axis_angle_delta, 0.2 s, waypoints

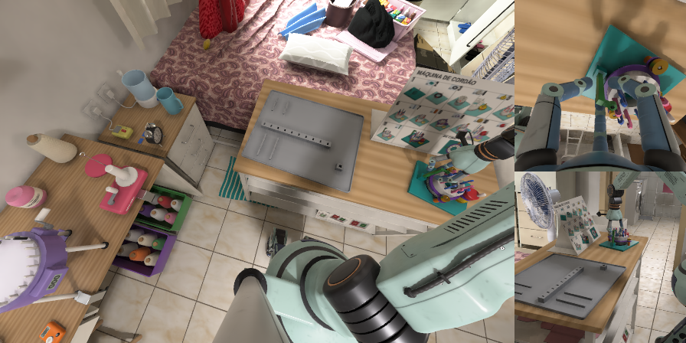R 440 -379 90, 0 -1 -100, -32 -95 1, 28, tips 0 -22 147, 19 11 147, -19 11 147. Base. Camera 26 225 704, 35 10 -93, 26 -96 0

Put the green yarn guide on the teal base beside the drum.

position: 0.0 0.0 2.0; rotation: 0.71 -0.42 -0.57 0.9; gripper: 2.9; thumb: 0.0 0.0 0.0; index: 0.1 0.0 0.0; middle: 0.0 0.0 0.0
